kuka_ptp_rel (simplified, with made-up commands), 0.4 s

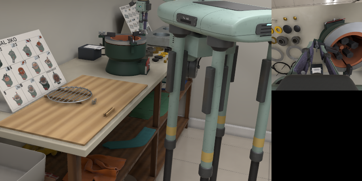R joints 46 123 -85 65 119 -108 168, 777 -74 240, 0 0 -100, -61 79 0, 20. Torso joints 601. Base. Camera -1031 949 606, 82 -45 -35, -47 -88 3

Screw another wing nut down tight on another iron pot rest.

PTP_REL {A1 -0.87, A2 -3.68, A3 5.68, A4 -0.37, A5 -5.46, A6 -3.63, A7 -43.23}
